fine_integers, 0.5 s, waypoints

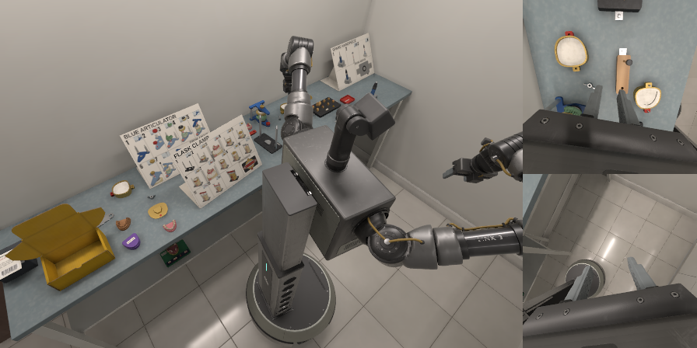R 519 -135 354, 23 33 -91, 82 -57 0, 62. L 349 773 172, 16 1 -99, 3 -100 0, 28. Base. Camera -388 -414 1102, 27 59 -76, 91 -41 0
51876,-13492,35427,-25685,-13389,-5478,6191,34854,77291,17218,-31277,-498,-2477,2757,0,0,0

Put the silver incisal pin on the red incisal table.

51902,-13493,35414,-25679,-13388,-5476,6191,41113,74092,14273,-30820,-3738,-3328,2757,13,0,0
